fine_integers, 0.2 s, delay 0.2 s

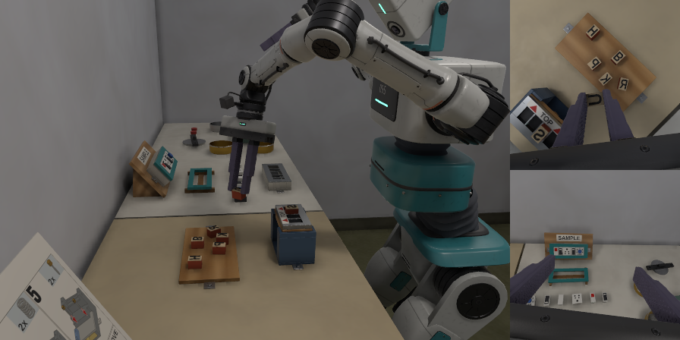R 418 -455 469, 80 -8 -59, -9 -100 1, 128. L 494 71 153, 15 22 -96, 84 -54 1, 26. Base. Camera 456 997 505, 0 -95 -31, -100 0 0
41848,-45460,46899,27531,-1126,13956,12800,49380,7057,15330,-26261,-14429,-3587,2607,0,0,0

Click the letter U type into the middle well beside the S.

41848,-45454,46905,27528,-1126,13954,12800,40449,9692,15956,-20648,-20213,-3314,1383,-16,0,0
